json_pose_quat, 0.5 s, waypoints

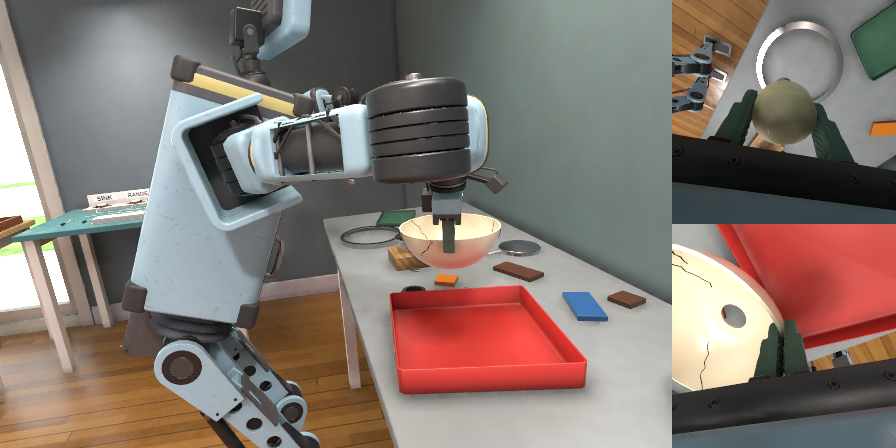R 395 -251 172, 10 19 -98, -51 -83 -22, 4. L 397 396 265, -2 0 -100, 97 22 -2, 55. Base. Camera 26 -936 438, 21 94 -26, 96 -25 -10
{"right": {"position": [0.395, -0.251, 0.172], "rotation": [0.107, -0.957, 0.268, -0.023], "gripper": 0.004}, "left": {"position": [0.397, 0.396, 0.265], "rotation": [0.006, -0.624, -0.782, 0.006], "gripper": 0.055}, "base": [0.000, 0.000, 0.000]}

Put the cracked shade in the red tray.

{"right": {"position": [0.376, -0.370, 0.163], "rotation": [0.119, -0.971, 0.208, -0.022], "gripper": 0.000}, "left": {"position": [0.397, 0.396, 0.269], "rotation": [0.003, -0.624, -0.782, 0.004], "gripper": 0.050}}
